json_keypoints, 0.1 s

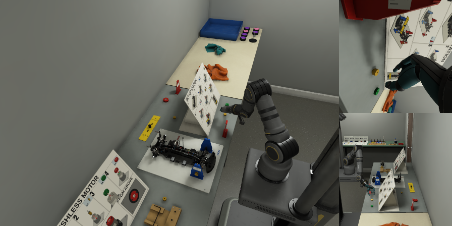R 357 -410 65, 12 -76 -64, 99 16 0, 20, tips 13 17 105, 13 62 106, 5 37 62. Base. Camera 230 706 1066, 32 -66 -68, -92 -38 -6
{"arm": {"points": [341.7, -318.5, 141.5, 336.7, -412.9, 64.9, 376.3, -406.5, 65.0], "thumb": [12.5, 16.7, 104.8], "index": [13.1, 62.0, 105.5], "middle": [4.9, 36.9, 62.4]}, "base": [0.0, 0.0, 0.000]}

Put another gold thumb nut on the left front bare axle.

{"arm": {"points": [341.3, -319.5, 131.4, 336.3, -413.9, 54.8, 376.0, -407.5, 55.0], "thumb": [12.6, 16.5, 104.9], "index": [13.1, 61.9, 105.5], "middle": [4.7, 37.0, 62.8]}}
